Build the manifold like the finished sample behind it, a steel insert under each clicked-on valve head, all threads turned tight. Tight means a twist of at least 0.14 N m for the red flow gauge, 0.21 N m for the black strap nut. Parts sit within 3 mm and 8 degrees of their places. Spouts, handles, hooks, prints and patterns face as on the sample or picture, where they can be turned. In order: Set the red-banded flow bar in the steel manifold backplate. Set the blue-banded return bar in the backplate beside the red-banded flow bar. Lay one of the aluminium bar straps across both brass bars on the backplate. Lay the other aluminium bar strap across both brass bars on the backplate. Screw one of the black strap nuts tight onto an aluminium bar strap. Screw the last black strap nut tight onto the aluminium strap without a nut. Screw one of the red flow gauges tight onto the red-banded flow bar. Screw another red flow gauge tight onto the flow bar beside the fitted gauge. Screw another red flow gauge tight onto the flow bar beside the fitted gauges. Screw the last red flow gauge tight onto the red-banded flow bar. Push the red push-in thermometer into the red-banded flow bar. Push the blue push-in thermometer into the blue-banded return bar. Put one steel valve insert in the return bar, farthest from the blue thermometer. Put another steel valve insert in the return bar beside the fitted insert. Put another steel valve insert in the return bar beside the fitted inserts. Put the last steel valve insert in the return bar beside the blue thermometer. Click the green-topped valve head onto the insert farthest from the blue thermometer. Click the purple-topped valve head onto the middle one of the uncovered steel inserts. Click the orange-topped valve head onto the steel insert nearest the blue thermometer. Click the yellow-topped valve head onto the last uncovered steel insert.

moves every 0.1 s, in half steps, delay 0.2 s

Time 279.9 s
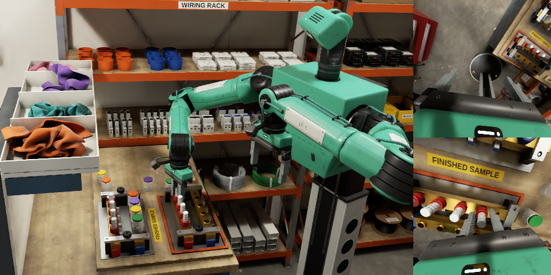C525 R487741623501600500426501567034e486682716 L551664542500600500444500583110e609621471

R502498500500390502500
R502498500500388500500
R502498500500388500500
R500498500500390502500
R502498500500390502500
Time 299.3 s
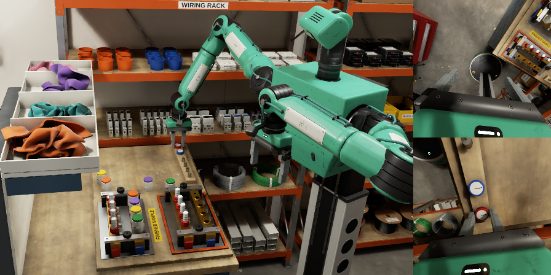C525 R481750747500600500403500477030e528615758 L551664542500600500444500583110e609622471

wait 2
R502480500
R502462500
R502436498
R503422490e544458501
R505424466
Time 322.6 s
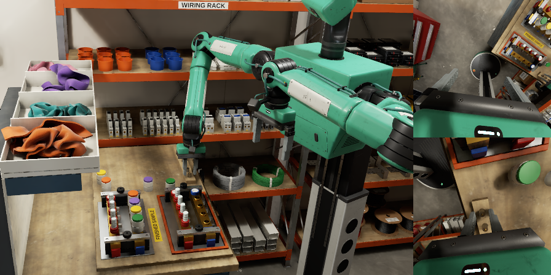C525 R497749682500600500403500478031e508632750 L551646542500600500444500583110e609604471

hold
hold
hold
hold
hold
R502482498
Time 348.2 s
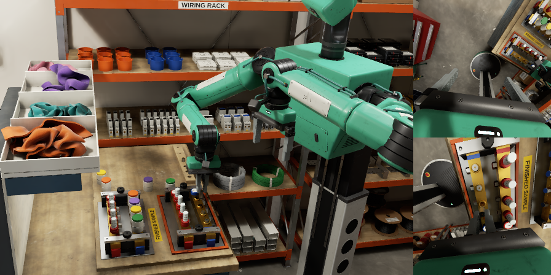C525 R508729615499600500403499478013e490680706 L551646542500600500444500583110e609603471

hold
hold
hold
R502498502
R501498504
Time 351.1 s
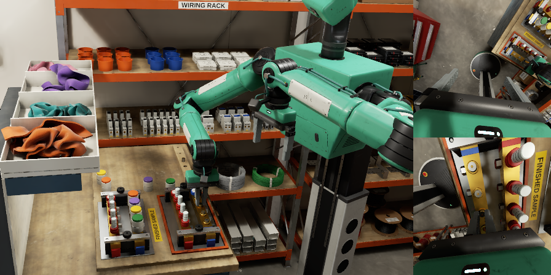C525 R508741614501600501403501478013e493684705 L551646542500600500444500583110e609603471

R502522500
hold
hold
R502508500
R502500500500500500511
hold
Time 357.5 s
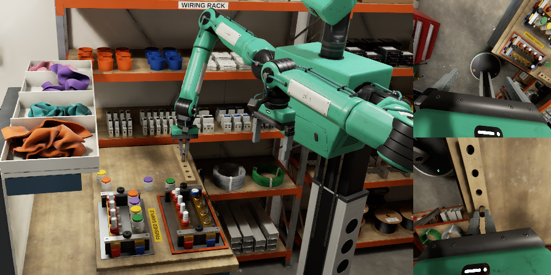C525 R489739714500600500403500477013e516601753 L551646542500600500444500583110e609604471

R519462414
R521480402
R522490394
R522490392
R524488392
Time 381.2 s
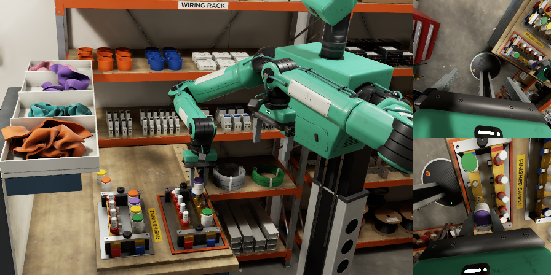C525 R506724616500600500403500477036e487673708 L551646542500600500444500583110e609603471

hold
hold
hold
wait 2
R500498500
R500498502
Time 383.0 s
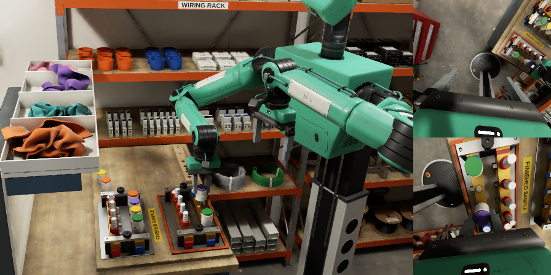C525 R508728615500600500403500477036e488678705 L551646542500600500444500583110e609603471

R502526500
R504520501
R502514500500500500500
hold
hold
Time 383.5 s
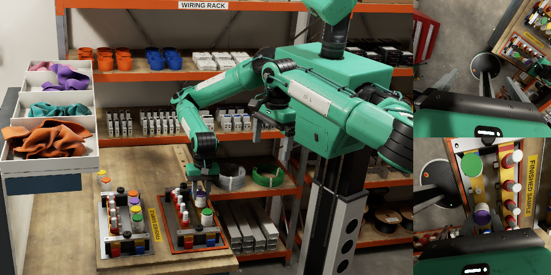C525 R508735614500600500403500477036e490680705 L551646542500600500444500583110e609603471

hold
R502504500
R502512500
R502516500
R502522500
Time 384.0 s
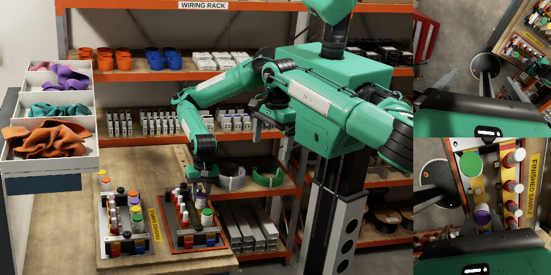C525 R508737614500600500403500477036e490680705 L551646542500600500444500583110e609603471

R500528500
R500534500
hold
R500532500
hold
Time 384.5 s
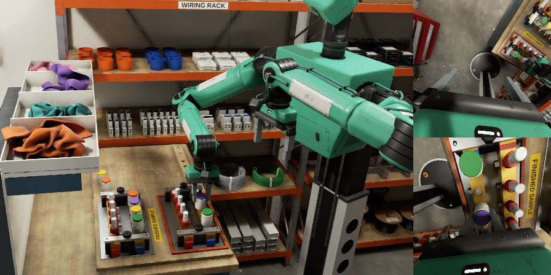C525 R508737615500600500403500477036e490680705 L552646542500600500444500583110e609604471

hold
R500522500
R500512500
R500504500
R502498500
R502496500
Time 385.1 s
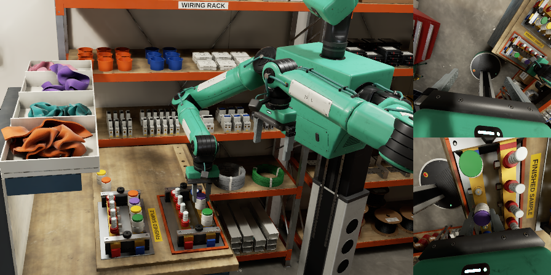C525 R508737615500600500403500477036e490680705 L551647542500600500444500583110e609604471

hold
hold
R500496500500500500510
hold
R502496500
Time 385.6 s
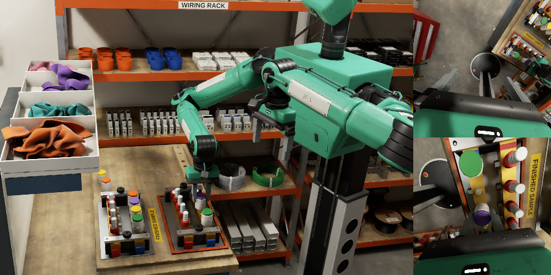C525 R508737615500600500403500477036e490680705 L551646542500600500444500583110e609603471

hold
R502490500
R502472502
R497452504
R489438506
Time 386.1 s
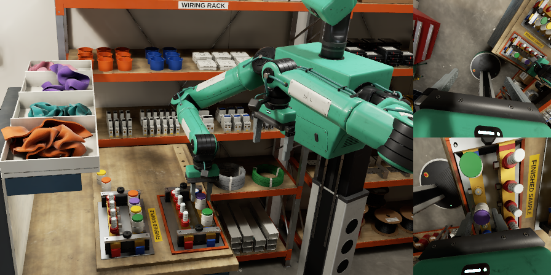C525 R507734614500600500403500477046e490679705 L551646542500600500444500583110e609603471

R471448516500500500508
R450472525
R430490534
R417496540
R411498543
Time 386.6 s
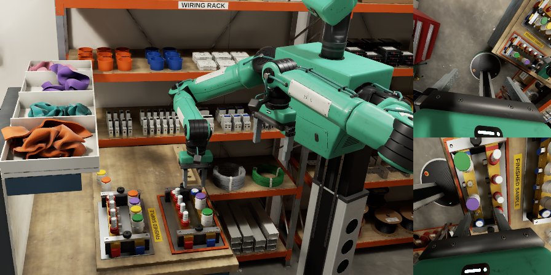C525 R497724619500600500403500477054e487671712 L551646542500600500444500583110e609603471

R409502543500500502500
R409506543
R411510543
R411514543
R411518541
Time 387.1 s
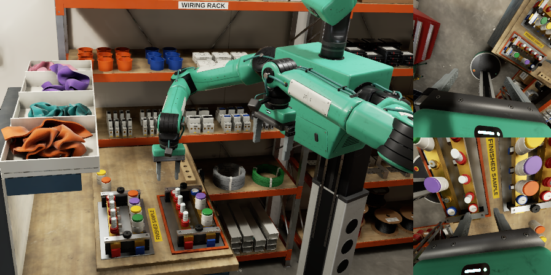C525 R472725631500600500403500477054e489661722 L551646542500600500444500583110e609603471

R413522541
R411522541
R411520541
R411520541
R411520541
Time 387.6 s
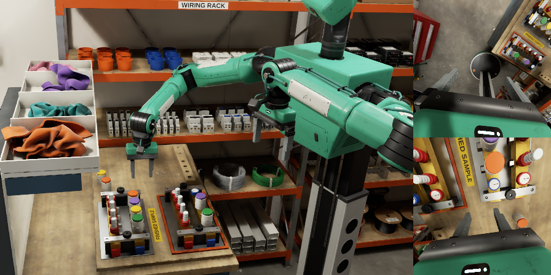C525 R448731642500600500403500477054e489659724 L551646542500600500444500583110e609603471

R411518541
R413516541
R415514540
R426510535502500502500
R448504523
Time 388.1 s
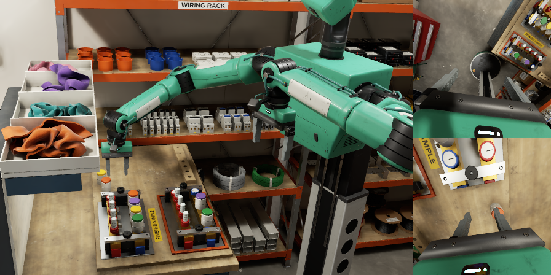C525 R426736653501600499403501477054e487660720 L551646542500600500444500583110e609603471

R472500514
hold
hold
hold
hold
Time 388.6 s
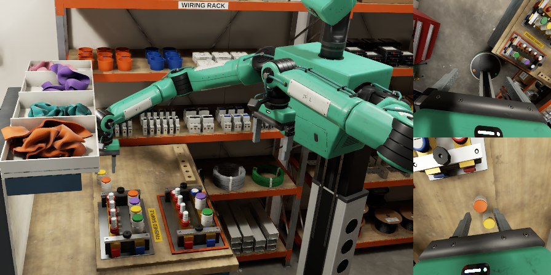C525 R415738657500600500403500477054e485661716 L551646542500600500444500583110e609603471

hold
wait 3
R507510493
R510526489
R509540491
R505544495
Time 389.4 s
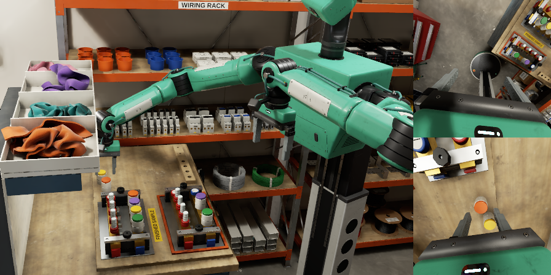C525 R416741656500600500403500477054e485662715 L551646542500600500444500583110e609603471

R505536497
R504522499
R502508500
hold
hold
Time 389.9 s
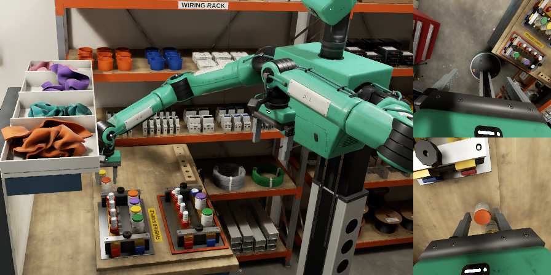C525 R417749655500600500403500477054e485666712 L551646542500600500444500583110e609603471

R504496499500500500460
R504496499500500500460
R502496500500500500460
R502498500500500500490
R502498500500502500490
R502498498500500502490
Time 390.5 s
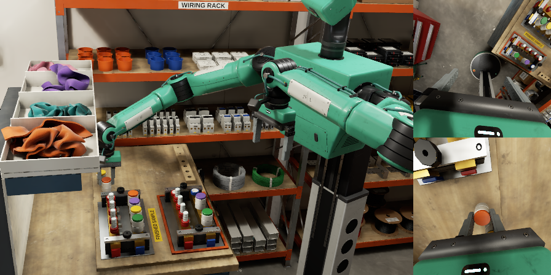C525 R417749655500600500403500477036e485666712 L551646542500600500444500583110e609603471

hold
R504498501500500500500
hold
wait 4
R502476498
R504454499
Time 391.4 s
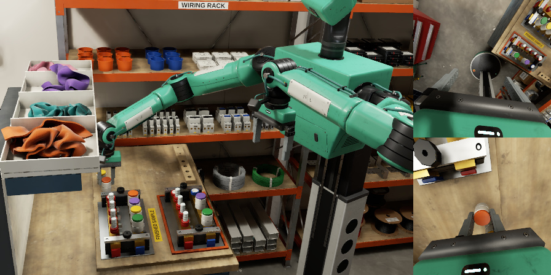C525 R417749655500600500403500478036e485666712 L551646542500600500444500583110e609603471

R509432497
R519426497
R542442488
R564468481
R559476483
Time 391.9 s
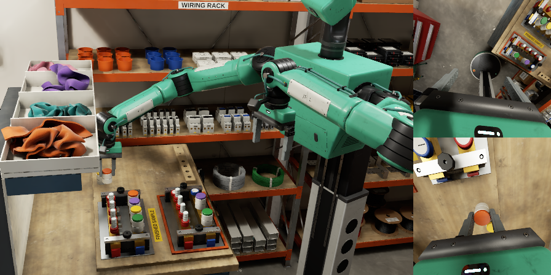C525 R419736655500600500403500478036e486660718 L551646542500600500444500583110e609603471

R549470485
R560466481
R583468474
R598470470
R604472467
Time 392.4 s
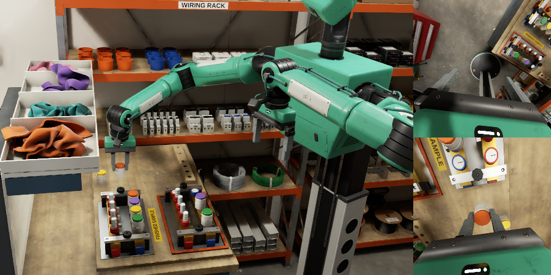C525 R435728649500600500403500478036e488656725 L551646542500600500444500583110e609603471

R606474467
R606476467
R606476467
R604476465
R604478465
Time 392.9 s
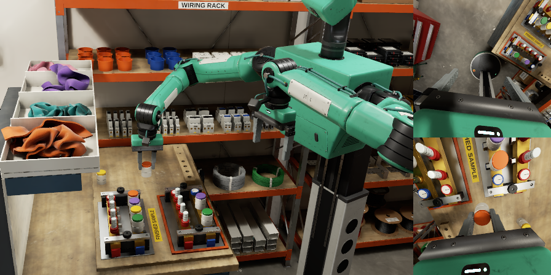C525 R462722641499600501403499478036e491655728 L551646542500600500444500583110e609603471

R604482467
R608488468
R604492467e489530468
R596496470498500498500
R581504474
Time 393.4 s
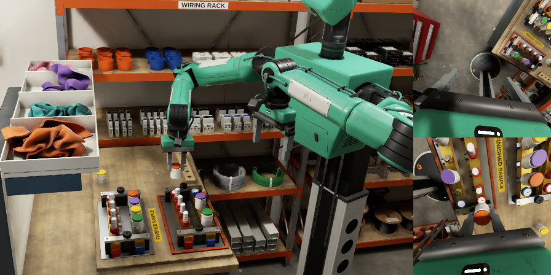C525 R490717632499600500403499478036e489661723 L551646542500600500444500583110e609603471

R557524484
R532542491
R515550496
R506542499
R502524500
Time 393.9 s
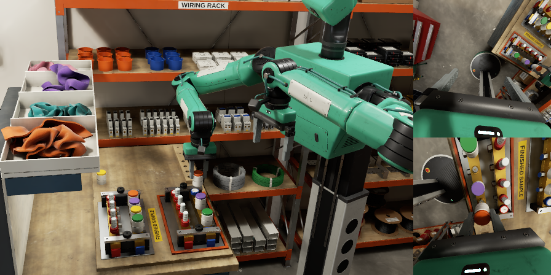C525 R505724627500600500403500478036e490669718 L551646542500600500444500583110e609603471

R502506500
hold
hold
hold
hold
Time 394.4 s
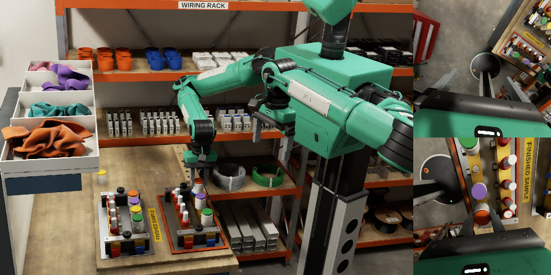C525 R505728627500600500403500478036e491670718 L551646542500600500444500583110e609603471

R500498502
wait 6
R502510500502500500500
R500522498
R500526498
R502524498
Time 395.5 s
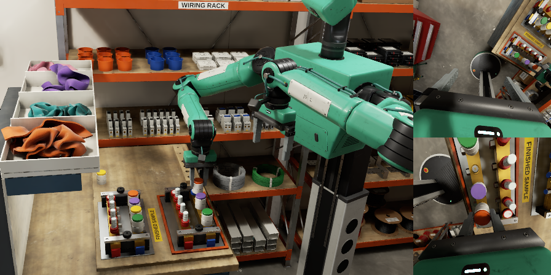C525 R505729627500600500403500478036e491670718 L551646542500600500444500583110e609603471

R502518500500500500500
R502510500
R502504500
hold
hold
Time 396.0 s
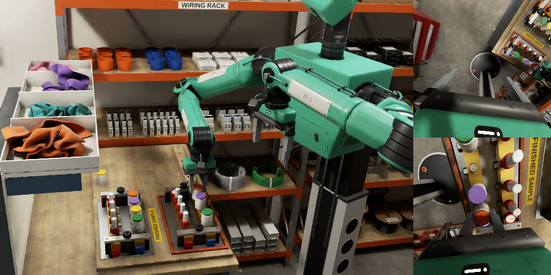C525 R505735626500600501403501477036e492672717 L551646542500600500444500583110e609603471

R502502500
R502500500
R504500503
hold
R506500503
hold
R504500503
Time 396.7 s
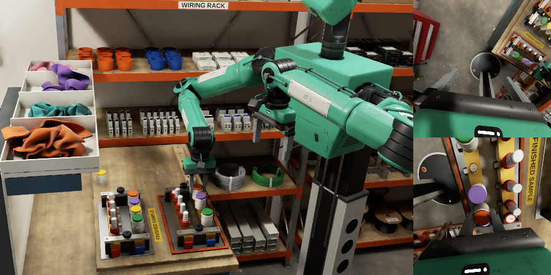C525 R505735627500600501403501477036e492672718 L551646542500600500444500583110e609603471

hold
R502500500
R502500500
R502500500
hold
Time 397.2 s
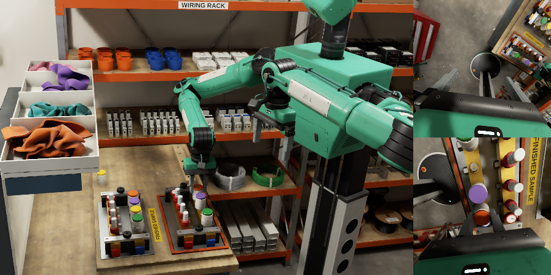C525 R505735627500600501403501478036e492672718 L551646542500600500444500583110e609603471

hold
R502506500
R502512500
R502514500
R502520500
R502526500
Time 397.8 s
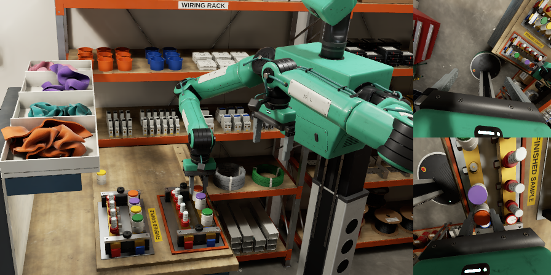C525 R505736627500600501403500478036e492673718 L551646542500600500444500583110e609603471

R502530500
hold
hold
R502530502
hold
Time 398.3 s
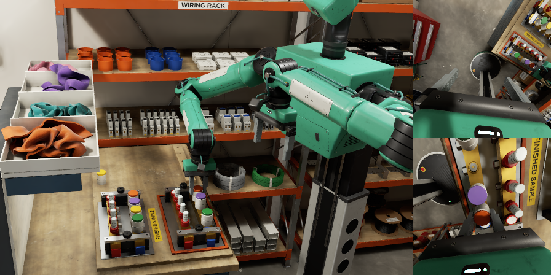C525 R505737627500600501403500477037e492673717 L552646542500600500444500583110e609604471

R502528502
R502520500
R502512500
R502504500
R502496500
hold
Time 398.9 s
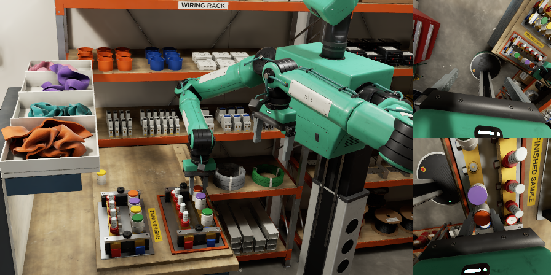C525 R505737627500600501403500477036e492673717 L551646542500600500444500583110e609604471

hold
R502496500500500498510
hold
hold
hold
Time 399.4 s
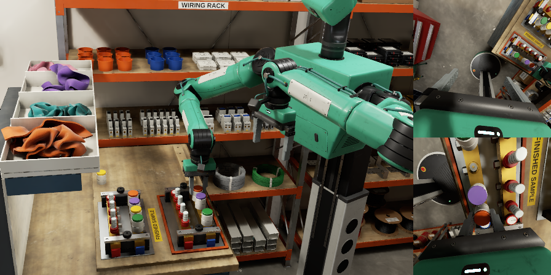C525 R505737627500600501403501477046e492673718 L551646542500600500444500583110e609603471

R502496500
R502480500
R500460502500500502500
R491446505
R478442511498500502507
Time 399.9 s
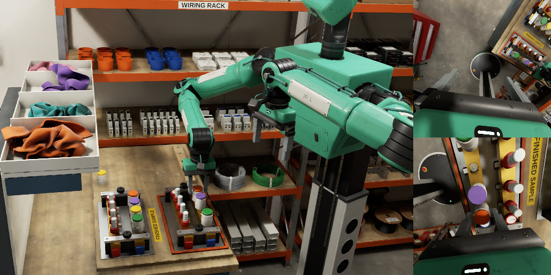C525 R505734627501600501403501477046e491671718 L551646542500600500444500583110e609603471

R456460522
R434482533
R417498540
R408504545
R404508544
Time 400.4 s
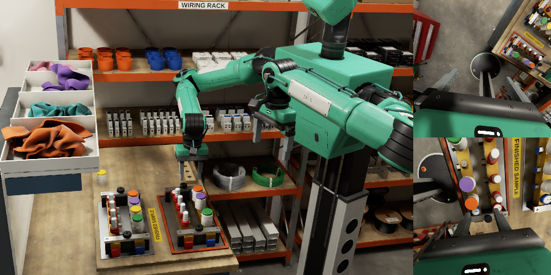C525 R493724632500600500403500477053e491661725 L551646542500600500444500583110e609603471

R407514543
R407516543
R409516543
R409518543
R406518545
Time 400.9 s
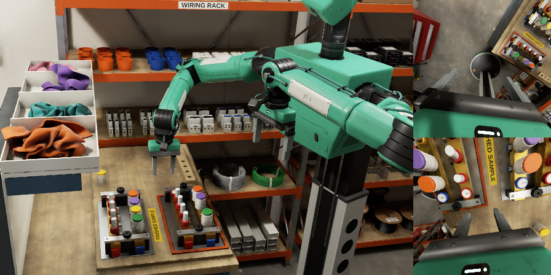C525 R467727644501600500403500477053e493654732 L551646542500600500444500583110e609603471

R409518543
R409516541502500502500
R409516543
R407516543
R409516543
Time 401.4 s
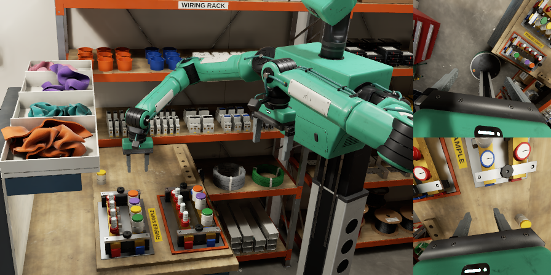C525 R444732654501600500403501478053e492654731 L551646542500600500444500583110e609603471

R409514543
R411510541
R413506540
R433502530
R457500520
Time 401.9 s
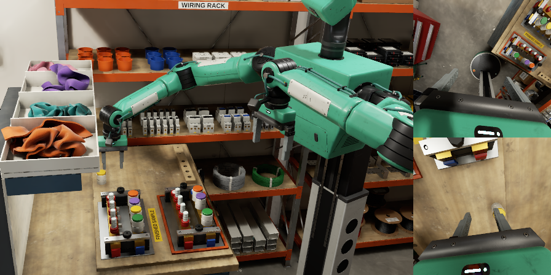C525 R419737666501600500403501478053e488657724 L551646542500600500444500583110e609603471

R480500509
hold
hold
hold
hold
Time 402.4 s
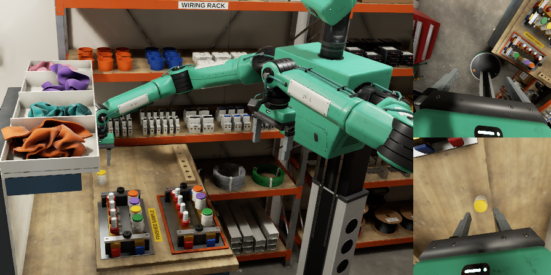C525 R408738671500600500403500478053e485659718 L551646542500600500444500583110e609603471

hold
R502496498
R505496497
hold
hold
R502496500
